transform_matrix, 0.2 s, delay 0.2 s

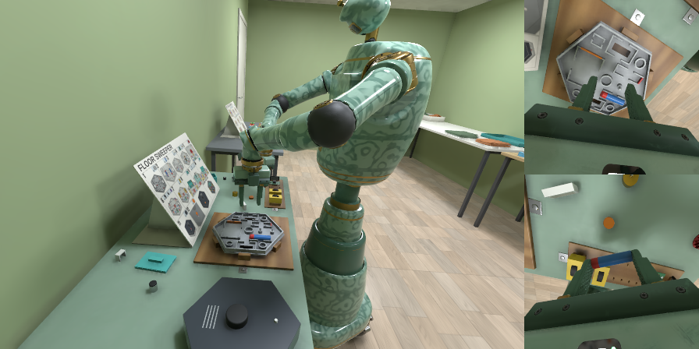R 372 -19 86, 1 -1 -100, 49 -87 2, 64. L 403 249 123, 0 0 -100, -96 -26 0, 47. Base. Camera 356 948 512, 2 -92 -38, -100 -4 6
right matrix: 0.871 0.491 0.013 0.372 0.491 -0.871 -0.013 -0.019 0.005 0.017 -1.000 0.086; gripper: 0.064
left matrix: 0.264 -0.965 0.003 0.403 -0.965 -0.264 0.001 0.249 0.000 -0.003 -1.000 0.123; gripper: 0.047
base: 0.000 0.000 0.000

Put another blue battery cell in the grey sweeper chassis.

right matrix: 0.650 0.760 0.018 0.382 0.760 -0.650 -0.002 -0.005 0.011 0.015 -1.000 0.091; gripper: 0.054
left matrix: 0.264 -0.965 0.003 0.403 -0.965 -0.264 0.001 0.249 0.000 -0.003 -1.000 0.124
